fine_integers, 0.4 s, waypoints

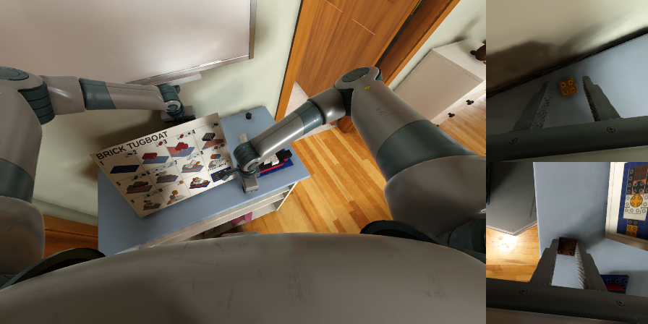R 387 -42 17, 0 0 -100, 99 17 0, 31. L 712 219 49, 31 2 -95, 6 -100 0, 56. Base. Head -5 61. Camera 122 -5 720, 49 -4 -87, -9 -100 0
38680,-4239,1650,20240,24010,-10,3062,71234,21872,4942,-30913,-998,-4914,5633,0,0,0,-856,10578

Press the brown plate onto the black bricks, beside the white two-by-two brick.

41791,-6173,6487,20276,24042,-43,0,71211,21829,5007,-30924,-921,-4946,5633,7,29,3,-849,10576
